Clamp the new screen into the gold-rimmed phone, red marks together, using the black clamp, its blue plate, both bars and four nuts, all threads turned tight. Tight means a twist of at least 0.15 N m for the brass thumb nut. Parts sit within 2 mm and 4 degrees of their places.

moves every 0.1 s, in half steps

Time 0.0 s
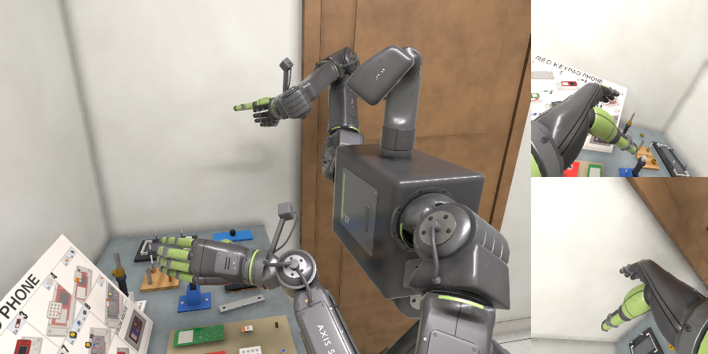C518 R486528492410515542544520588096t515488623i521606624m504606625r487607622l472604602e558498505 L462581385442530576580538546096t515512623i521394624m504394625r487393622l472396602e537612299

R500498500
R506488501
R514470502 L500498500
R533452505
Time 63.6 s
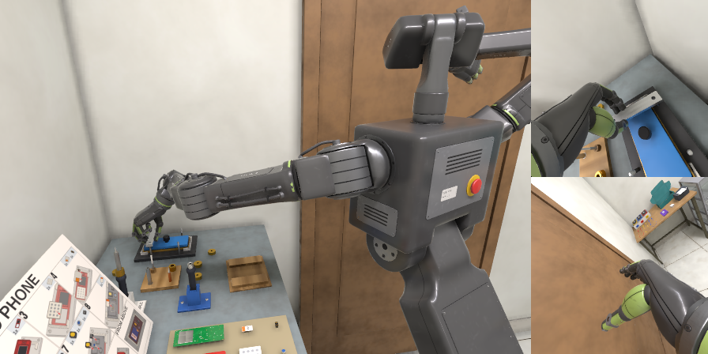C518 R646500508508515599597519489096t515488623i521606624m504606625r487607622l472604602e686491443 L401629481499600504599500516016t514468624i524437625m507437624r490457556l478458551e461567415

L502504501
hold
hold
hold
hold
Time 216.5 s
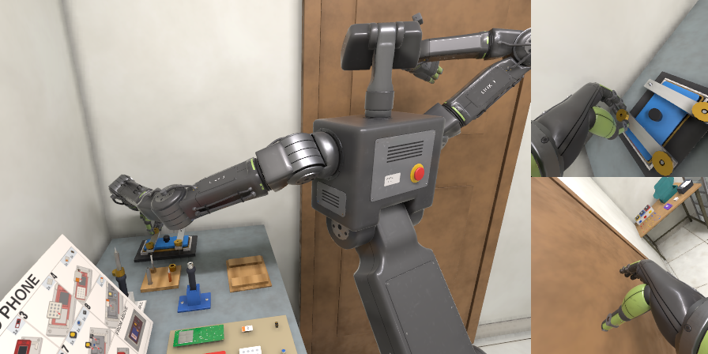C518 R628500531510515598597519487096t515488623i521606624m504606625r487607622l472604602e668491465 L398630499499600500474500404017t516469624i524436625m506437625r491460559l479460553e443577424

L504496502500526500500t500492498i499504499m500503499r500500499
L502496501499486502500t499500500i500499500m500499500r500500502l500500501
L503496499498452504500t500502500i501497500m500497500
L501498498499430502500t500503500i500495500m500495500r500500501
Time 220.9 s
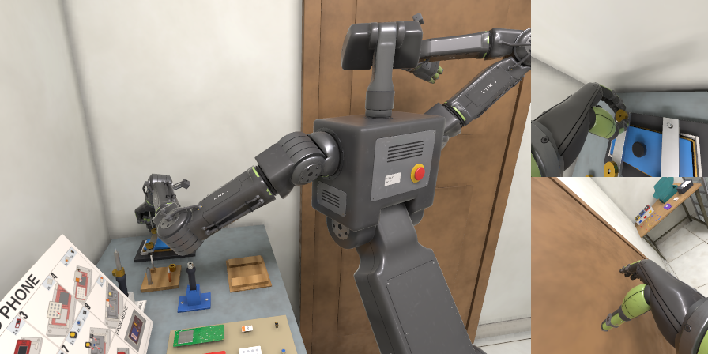C518 R628500530510515598597519487096t515488623i521606624m504606625r487607622l472604602e668491465 L399630499498600499565500424018t517469624i524437625m506435625r490460562l479461556e448587414

L500498500501588498500r500500497l501499498e482466492
L498498499501586498500r500500497l500500498
L498498499500584500500t499485495l500500498
L499498502500586500500r500499497l500500498
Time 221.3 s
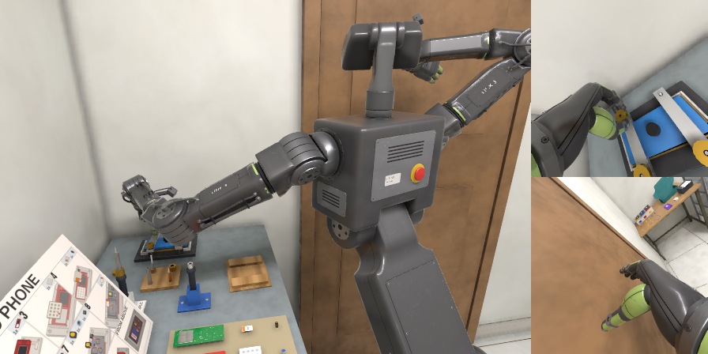C518 R629500530510515598597520487096t515488623i521606624m504606625r487607622l472604602e668491465 L398630499498600499507499400018t517469624i524437625m506436625r490460559l479460553e446583416

L499498502501582498500
L499498502501568498500
L501496503500550500500r499499499l500499499
L501496503500526500500
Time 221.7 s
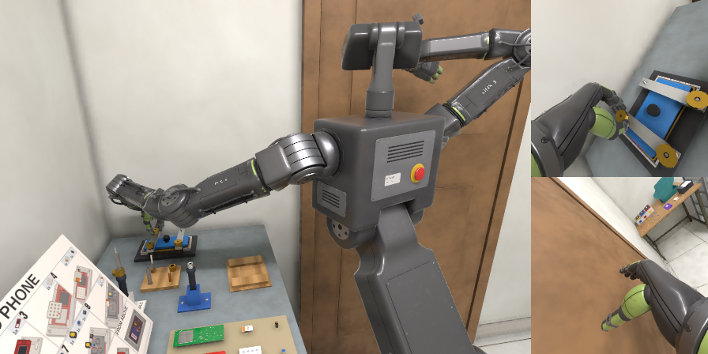C518 R628500531510515598597520487096t515488623i521606624m504606625r487607622l472604602e668491465 L398630499498600500463500407018t517469624i524437625m506436625r490459557l479459552e445579431

hold
Lt498484495m500507497r500498499l500499499
hold
hold
Le495488496
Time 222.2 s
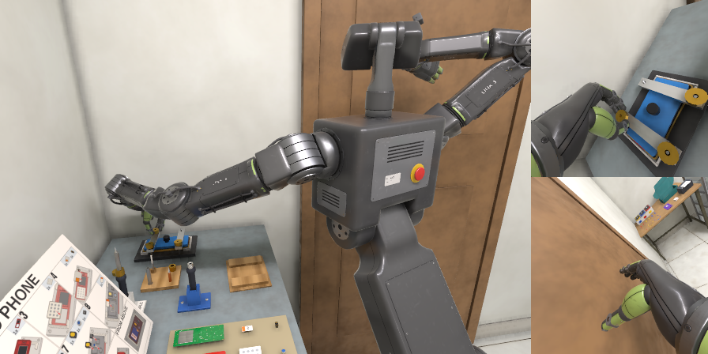C518 R628500530510515598597519487096t515488623i521606624m504606625r487607622l472604602e668491465 L398630499498600500462500408018t517469624i524437625m507436625r490457556l478458551e444578432

Le491480491
Le491478491
Lt497484495i499506498e490478493
Le492476494
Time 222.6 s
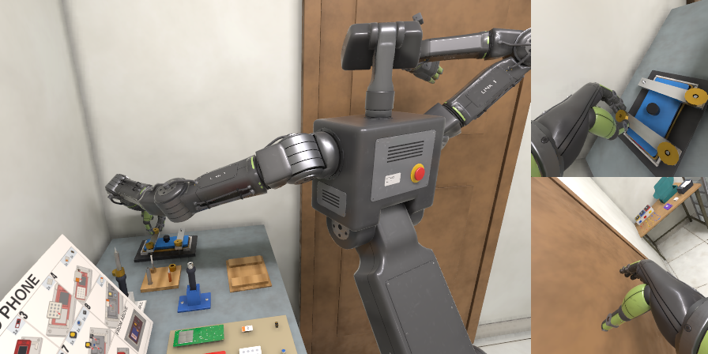C518 R628500530510515598597519487096t515488623i521606624m504606625r487607622l472604602e668491465 L398630499498600500462500408018t517469624i524437625m507436625r490457556l478458551e442574430

L500496504e493476497
L498496504e495476497
Le494478499
Le496476500
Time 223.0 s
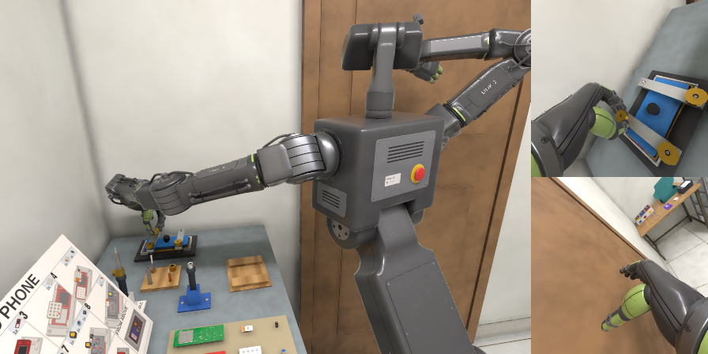C518 R628500530510515598597520487096t515488623i521606624m504606625r487607622l472604602e668491465 L398630499499600500462500408018t516470624i524437625m507436625r490457556l478458551e441569430

hold
Le496478503
L498496504e494474504
L498494504e496476505
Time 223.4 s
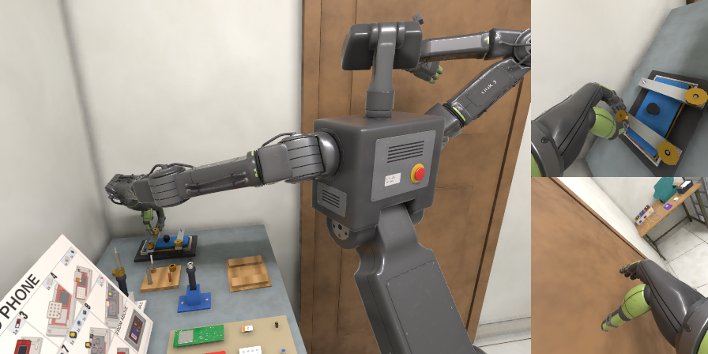C518 R628500530510515598597520487096t515488623i521606624m504606625r487607622l472604602e668491465 L398631499499600500462500408018t516469624i524437625m507436625r490457556l478458551e440565430

Le497480505
hold
hold
hold
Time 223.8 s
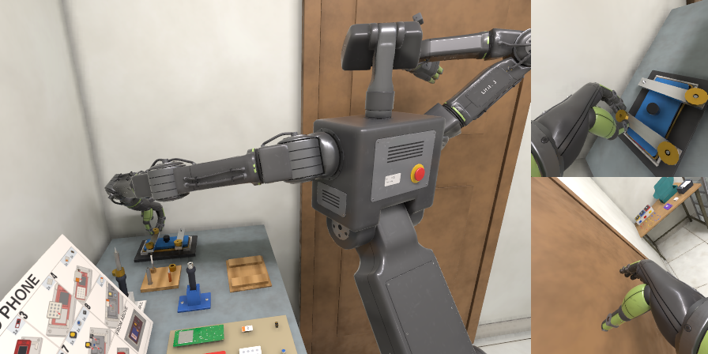C518 R628500531510515598597519487096t515488623i521606624m504606625r487607622l472604602e668491465 L398631499499600500462500408018t516469624i524437625m507436625r490457556l478458551e439562430

L498494504502480501500t497487496i499505499m499506498
L498496504502460501500t499495499i500502500m500502500
L499496502500442500500t500501500i500499500m500499500
L499496502500430500500t501503500i500497500m500497500e495464445
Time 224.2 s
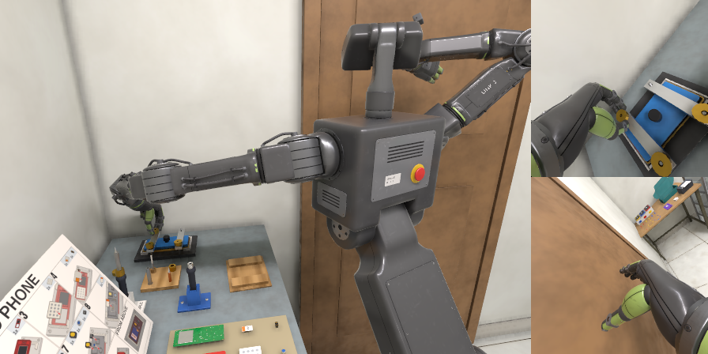C518 R628500530510515598597520487096t515488623i521606624m504606625r487607622l472604602e668491465 L398630499499600500486500401020t516471624i524436625m507435625r490457556l478458551e438560421

L502496501500430500500t501504500i500496500m500495500
L504498500500440500500m500497500
L504498500500448500500t500503500r500501501l500500501
L504498502502448501500t499502500i499499500m500499500r500502504l500502504
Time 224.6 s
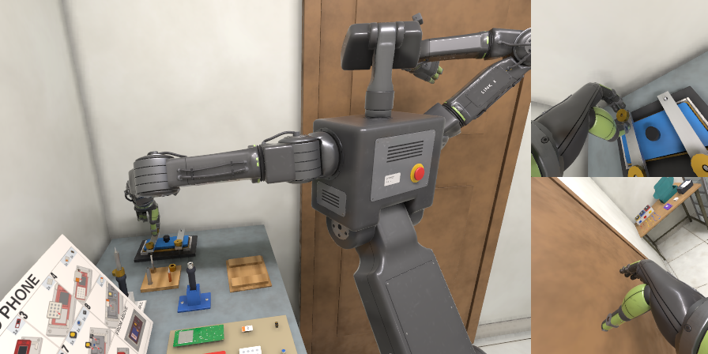C518 R628500531510515598597519487096t515488623i521606624m504606625r487607622l472604602e668491465 L398630499499600499532500405028t516474624i524432625m506431625r490457556l478458551e438553415

L502498501500448500500t499502500i499498500r500501503l500501503
L502498501500448500500r500501506l501502505
L502498501500448500500l501500503e500506504
L502498501500442500500t499498500i500501500m500501500r500501506l501501505e501520507
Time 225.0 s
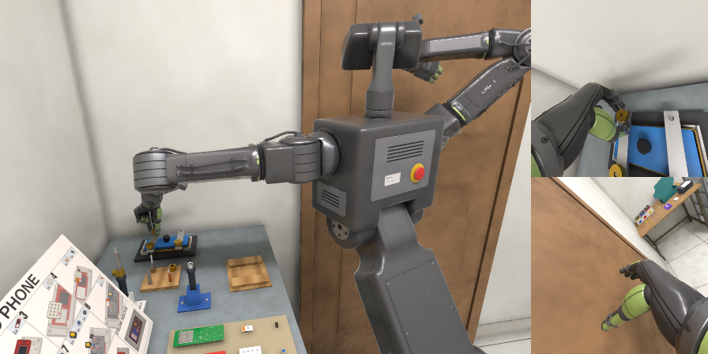C518 R628500531510515598597519487096t515488623i521606624m504606625r487607622l472604602e668490465 L399630499499600499561500421031t516476624i523430625m507430625r490459562l478460556e438552414

L502498501500426500500t500493499i500504499m500503499r500500502l501500502
L501496503501420503500t500493500i500505500m500504500r500500502l500501502
L501496503501432503500t500497500m500504500l500500501
L502496501499460502500t500503501i500503501m500504501
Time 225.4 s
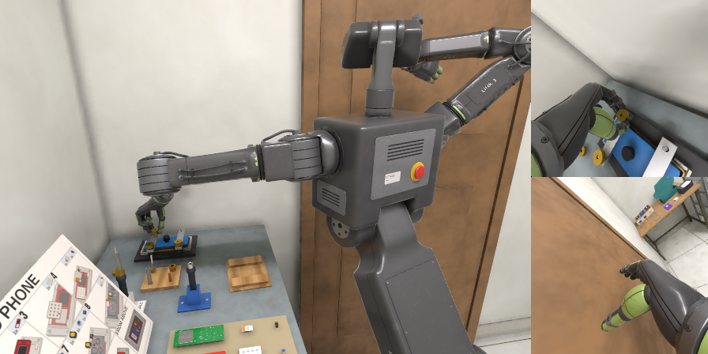C518 R628500531510515598597519487096t515488623i521606624m504606625r487607622l472604602e668490465 L399630499499600500594501467022t515471624i524434625m507434625r490460566l479461559e438555420

L500498500500502500500i500499500m500504500
L502498501500542500500t500498500i500502500m500501500
L503500499498570499500t500491498i500504499m500502499r500500498l500500498
L504500497498580499500r500500497l501500497
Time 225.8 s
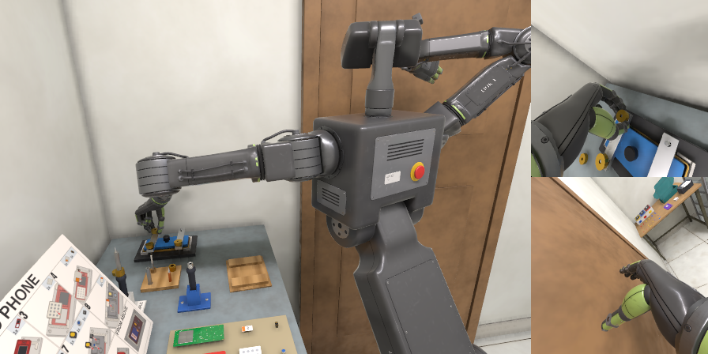C518 R628500531510515598597519487096t515488623i521606624m504606625r487607622l472604602e668490465 L399630499499600499588501453022t515472624i524435626m507435626r490459566l479461560e438555417

L501498498501572498500t500491497i499504498m500504498r500500497
L501498498501562498500t500491497i499506498m499505497r500500497l501499497
L502498501500556500500t500490497i499507498m499506497r500500497
L502496501502554501500t500489497r500500497l500500498
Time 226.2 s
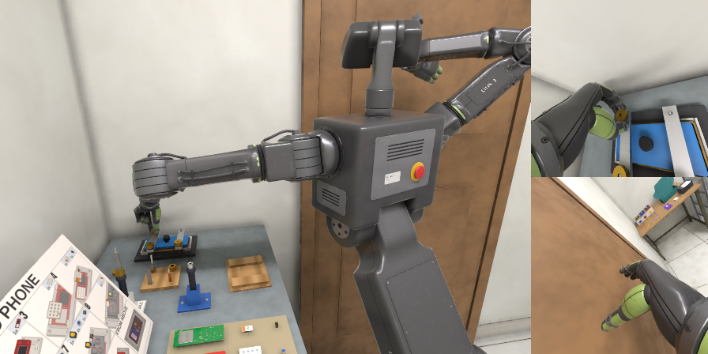C518 R628500531510515598597519487096t515488623i521606624m504606625r487607622l472604602e668490465 L399630499499600499549500413018t516469623i524436625m506436624r490460561l479460555e438554413

L502496501502556501500t500487496i499507498m500506498r500500497l500500498
L502496501500556500500i499508498m500507498l500500498
L501496503500562500500t500486496r500499497l500499498e502534523
L501496503500570500500l500499498e504548539
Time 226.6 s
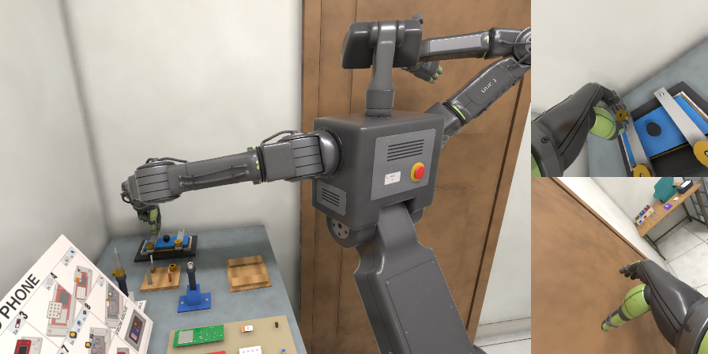C518 R628500531510515598597519487096t515488623i521606624m504606625r487607622l472604602e668490465 L398631499499600500509500400018t516470624i524437625m506437624r490459558l479460553e438559416

L504496502502572501500t500484495i498508497
L504496502502562501500r499499499l500499499
L504496502500542500500t500489497i499505498m500505498r500499499
L504496502500502500500t500497500i500501500m500501500r500500501
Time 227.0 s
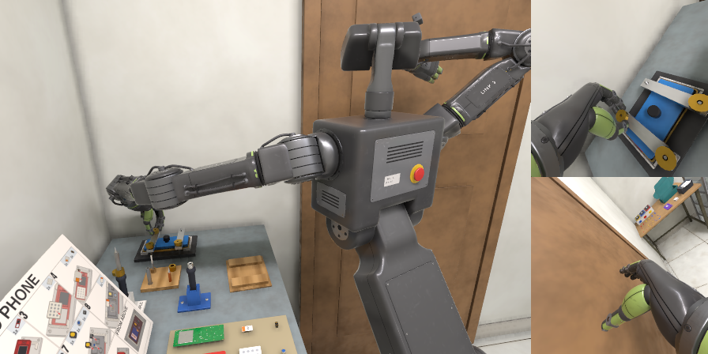C518 R628499531510515598597519487096t515488623i521606624m504606625r487607622l472604602e668491465 L398631499500600501467501406018t515470624i523437625m506437625r490458556l478458551e440565427

L504496502499466502500t500502500i501498500m500498500r500501501l500501501
L503498499499440502500t500503499i501496500m500496500
L501498498499428502500t501503500i500495501m500495500
L503498499500430500500i500496500
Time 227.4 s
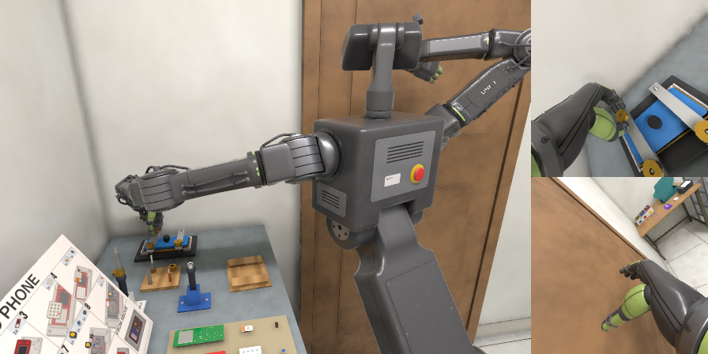C518 R628500530510515598597519487096t515488623i521606624m504606625r487607622l472604602e668491465 L398631499499600500504500400025t515473624i524433625m506433625r490459557l478459552e439562416

L504496502500438500500t500502500r500500501l501500501
L504498502500442500500t500502500m500499500r500501504l501501504
L502498501500442500500i500499500l500501503
L502498501500440500500m501499500
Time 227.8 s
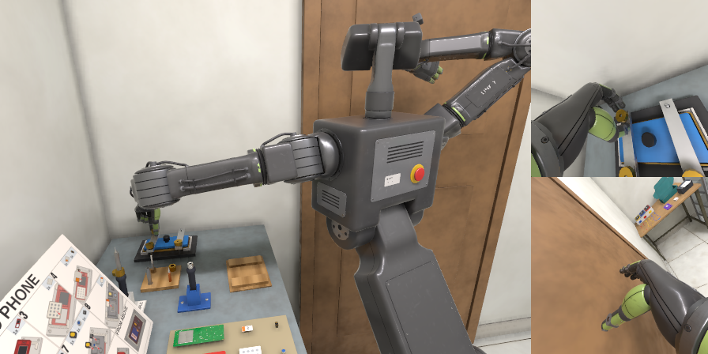C518 R628500531510515598597519487096t515488623i521606624m504606625r487607622l472604602e668491465 L399630499499600499546500411030t515476624i524431625m506431625r490460561l478460555e439559412

L502498501500438500500r500500502l500500502e503510499
L502498501502432501500t500498500i499500500m500501500r500500505l501501504
L500498500501420503500t500492499i499503500m500504499r500499503l501500503
L499496502501420503500t500491500i500509500m500509500r500500503l501500502
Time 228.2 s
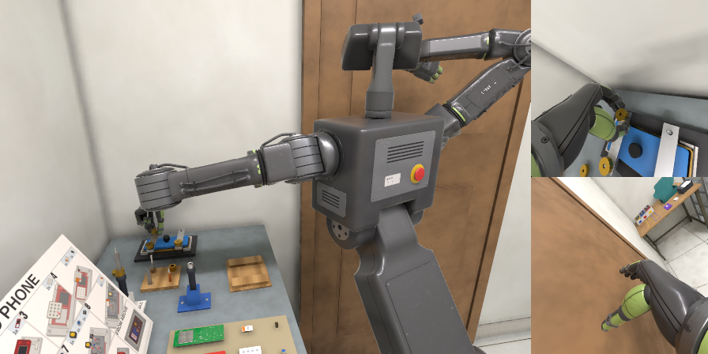C518 R628500530510515598597519487096t515488623i521606624m504606625r487607622l472604602e668491465 L399631499500600500579500439029t516475624i524430625m506431625r490460565l478461558e439561414

L501496503500436500500t500497501m500504501r500500501
Lt500503500i500499500m500499500
L503498499500510500500t501495498i499500499m500501498r500500499
L501498498500546500500t501488496i499504498m500505497r500500497l500500498
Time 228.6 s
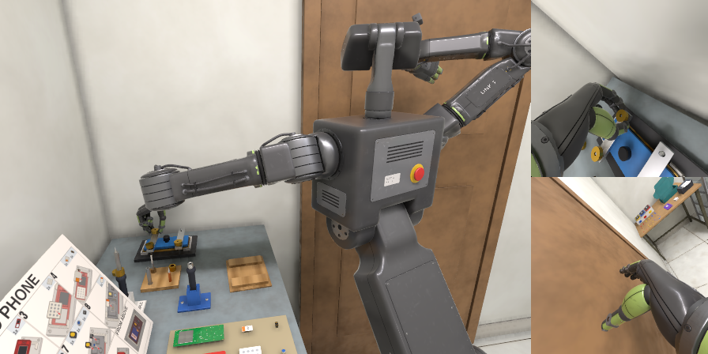C518 R628500531510515598597519487096t515488623i521606624m504606625r487607622l472604602e668491465 L399630499499600500594500467021t515471624i524434625m506434625r490460566l479461559e439563418

L501498498498572499500t501486496i499506498m500507498
L501498498500580500500t500490498i499505499m500505499r500500497l501500497
L501498498500572500500t500489497i499506499m500506498r500500497
L502498501500564500500t500487496i499507498m500507497r500500497l501499498
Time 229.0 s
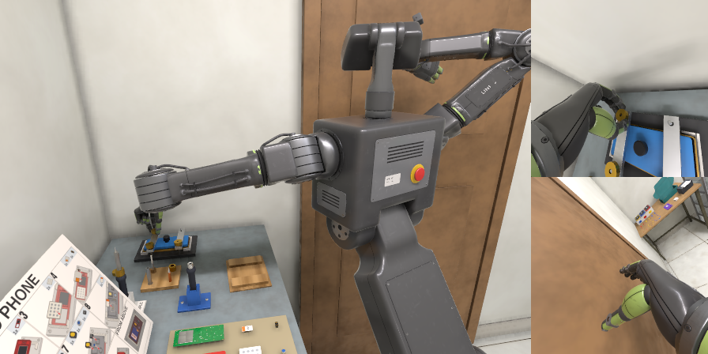C518 R628500530510515598597519487096t515488623i521606624m504606625r487607622l472604602e668491465 L399630499499600499564500423018t516468624i523435625m506435625r490460562l479461556e439561411

L502498501500562500500t500486496i499508498r500500497l500500498e501494498
L502498501503560499500r500500497l500500498
L502498501500560500500l500500498
L501498503500564500500
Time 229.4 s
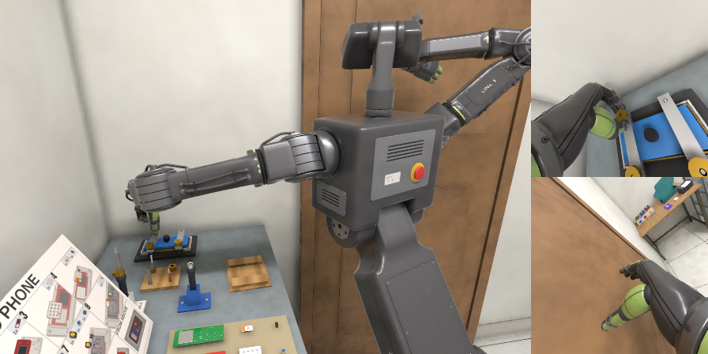C518 R628500531510515598597519487096t515488623i521606624m504606625r487607622l472604602e668490465 L399630499499600500525500403018t516468624i524436625m506435624r491460559l479460553e439561413

L501498503500572500500t500486495r500499498l500499498e505536542
L503498504502576501500
L504498502502568501500
L503496504500548500500t500489497i499505499m500505499r499499500
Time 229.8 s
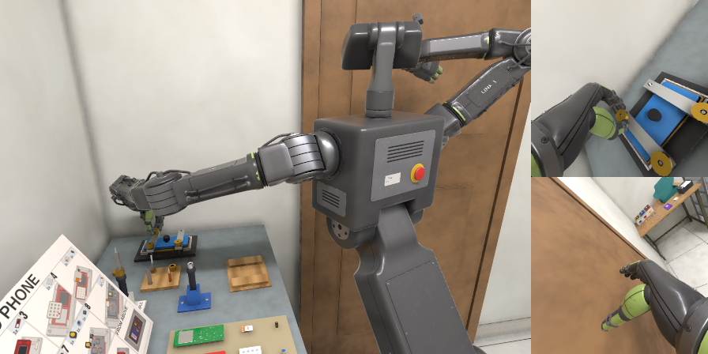C518 R628499530510515598597519487096t515488623i521606624m504606625r487607622l472604602e668491465 L398631499499600501474501403018t516469624i524436625m506435624r491459557l479459551e440568424

L504498502500510500500t500496499i500501499m500502499r500500501
L504496502500472500500t500501500i500499500m500499500
L504498500497444501500t500502500i500496500m500496500
L503498499497430501500t501503500i500495500m500496500
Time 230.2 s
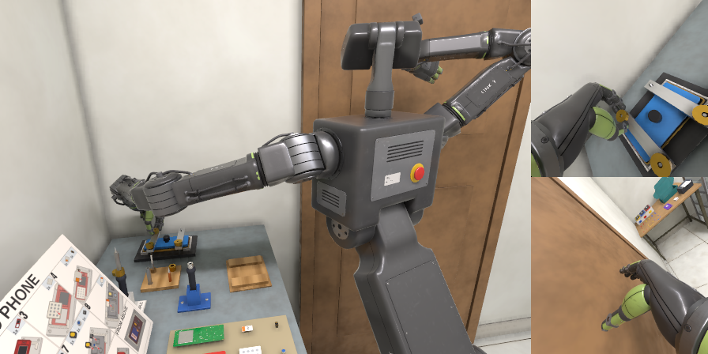C518 R628500531510515598597519487096t515488623i521606624m504606625r487607622l472604602e668491465 L398631499499600500488500401022t515472624i524434625m506434624r491459558l479459551e440567420

L503498499500430500500i500497500
L502498501502434501500t500503500r500500501l500501502
L504498502502436501500i500499500r500501504
L504496502500436500500t500502501i500499501m500499501l500501505
